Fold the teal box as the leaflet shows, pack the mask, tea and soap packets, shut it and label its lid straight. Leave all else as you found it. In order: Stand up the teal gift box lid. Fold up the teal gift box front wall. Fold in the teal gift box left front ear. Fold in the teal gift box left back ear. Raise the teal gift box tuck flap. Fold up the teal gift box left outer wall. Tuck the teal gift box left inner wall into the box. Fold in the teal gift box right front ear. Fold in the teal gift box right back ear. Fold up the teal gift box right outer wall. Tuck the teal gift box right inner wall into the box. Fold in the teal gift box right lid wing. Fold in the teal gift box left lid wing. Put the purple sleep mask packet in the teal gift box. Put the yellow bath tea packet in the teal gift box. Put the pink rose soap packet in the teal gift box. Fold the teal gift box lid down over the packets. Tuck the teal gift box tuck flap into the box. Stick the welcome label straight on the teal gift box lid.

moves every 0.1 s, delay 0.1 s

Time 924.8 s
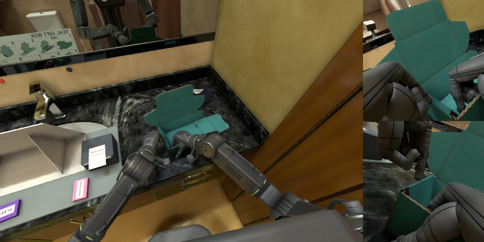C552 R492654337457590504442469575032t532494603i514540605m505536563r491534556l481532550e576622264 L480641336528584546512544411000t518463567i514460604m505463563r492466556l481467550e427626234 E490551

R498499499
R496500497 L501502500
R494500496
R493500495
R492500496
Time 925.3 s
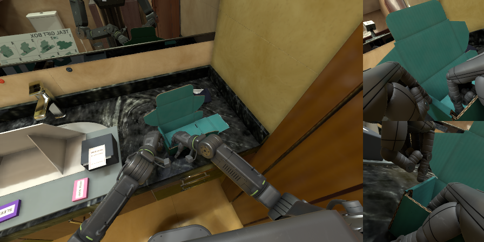C552 R490654336457590504442469575032t532494603i514540604m505536563r491534556l481532550e575623264 L480641336528584546512544411000t518463567i514460604m505463563r492466556l481467550e428626234 E490551

R493500496 L501502500
R494500496
R494500496
R495500496t500501500 Li500499500
Li500500499
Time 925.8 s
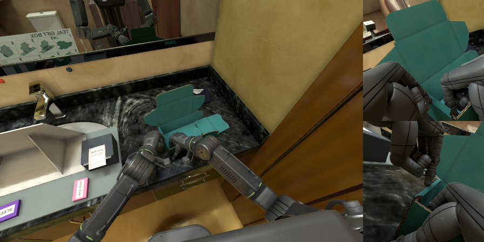C552 R488654335457590504442469575032t532494603i514540604m505536563r491534556l481532550e573624263 L480641336528584546512544411000t518463567i514459604m505463563r492466556l481467550e428626234 E490551

hold
R499499499 Li500501500
Li501506498
Rt500499500 Li501507498
L501502500i501508497
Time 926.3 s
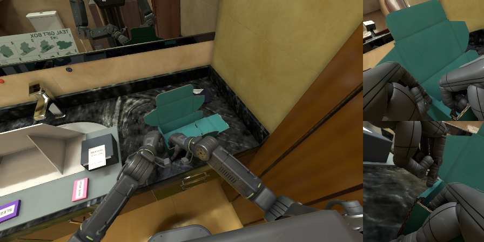C552 R487655334457590504442469575031t532495603i514540604m505536563r491534556l481532550e572624263 L480641336528584546512544411000t518463567i515460604m505463563r492466556l481467550e428626233 E490551

L501504501
R498500498 L502506502500501500500i501507497
R497500498t500501500 L503509502i502508496
R497501498 L503511502499501500500
hold
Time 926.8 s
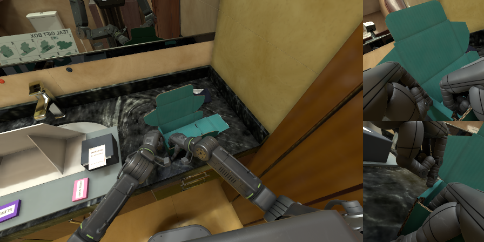C552 R487655335458590504442469575032t532494603i514540604m505536563r491534556l481532550e572624263 L480641337529584546511545411000t518463567i515464603m505463563r492466556l481467550e428626234 E490551

Li501506497
Li501506497
Rt500499500 Li501507497
hold
Rt499498500
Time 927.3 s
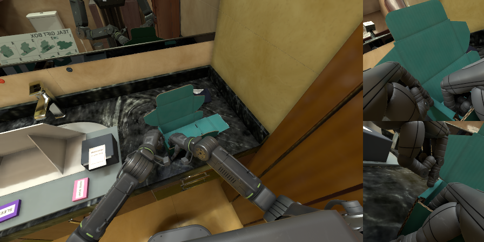C552 R487655335458591504442469575032t532494603i515540604m505536563r491534556l481532550e572624263 L480641337529584546511545411000t518463567i516465602m505463563r492466556l481467550e427626235 E490551

Rt499499500
Rt499500500 L504512499i501507496
R496500497t500502500 L504514499
Rt503503499 L504515499i501506497
hold
R496500498t500499500 L504516500i501505497
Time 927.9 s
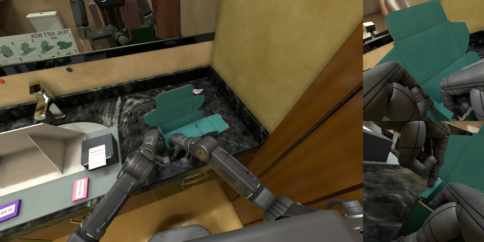C552 R487655335458591504442469575031t532495603i514540605m505536563r491534556l481532550e571624263 L480641338529584546511545411000t518463567i515466602m505463563r492466556l481467550e427626235 E490551

Li501505497
Rt498499501
Li501505498
hold
R500500501500500500500 L500500501500500500500i500503498
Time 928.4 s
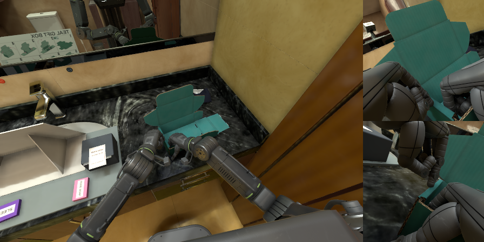C552 R487655335458591504442469575032t531494603i514540604m505536563r491534556l481532550e571624263 L480641338529584547511545412000t518463567i516466602m505463563r492466556l481467550e428626235 E490551

L500500501i499503498
Rt501500500 Li498501499
Li499500500
R500500499t501501499 Li499500500
Rt500501499
